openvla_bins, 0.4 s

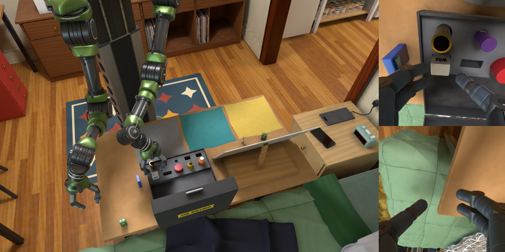R -420 322 1194, 21 80 57, 83 -45 33, 41, tips 0 -30 146, 12 29 147, -12 29 147. L -157 201 1291, 9 81 58, 96 -23 16, 39, tips 0 29 146, 12 -29 147, -12 -26 147. Base. Camera 1198, -4 -63 -77

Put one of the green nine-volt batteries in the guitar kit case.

128 128 128 128 128 128 84 128 128 128 128 128 128 128 128 128 163 94 130 133 141 143 77 128 128 128 128 128 128 128 128 128 128 128 128
